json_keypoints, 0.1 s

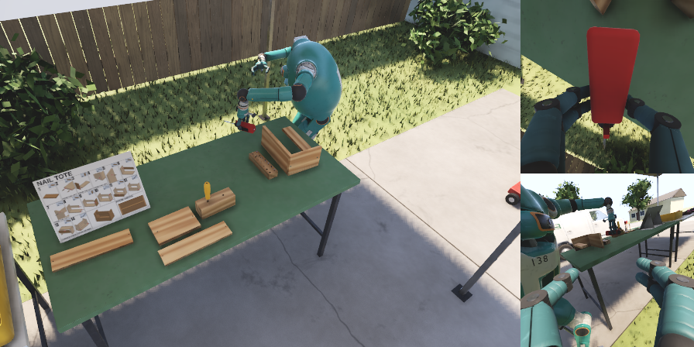R 333 -178 129, 4 100 -2, 98 -4 -18, 82, tips 0 -50 145, 12 49 147, -12 49 147. L 429 493 116, 2 -16 -99, 43 89 -13, 35, tips 0 27 145, 12 -25 146, -12 -25 146. Base. Camera 353 2242 1359, -2 -73 -68, -100 -2 5
{"right": {"points": [327.5, -297.9, 131.3, 282.3, -175.8, 138.5, 382.8, -180.3, 120.4], "thumb": [0.0, -50.1, 145.4], "index": [11.5, 49.0, 146.7], "middle": [-11.5, 49.4, 146.6]}, "left": {"points": [426.1, 512.2, 234.9, 440.6, 517.9, 112.8, 416.8, 468.9, 120.0], "thumb": [0.0, 26.9, 145.2], "index": [11.5, -25.3, 145.8], "middle": [-11.5, -25.2, 145.5]}, "base": [0.0, 0.0, 0.000]}

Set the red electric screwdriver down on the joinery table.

{"right": {"points": [327.3, -298.1, 131.3, 282.2, -176.0, 138.5, 382.5, -180.5, 120.5], "index": [11.5, 48.9, 147.0], "middle": [-11.5, 49.8, 147.0]}, "left": {"points": [434.2, 529.9, 226.7, 447.0, 533.6, 105.7, 435.3, 495.1, 110.1], "thumb": [0.0, -13.2, 124.7], "index": [11.5, 7.7, 130.9], "middle": [-11.5, 7.7, 130.6]}, "base": [-0.2, 0.1, 0.000]}
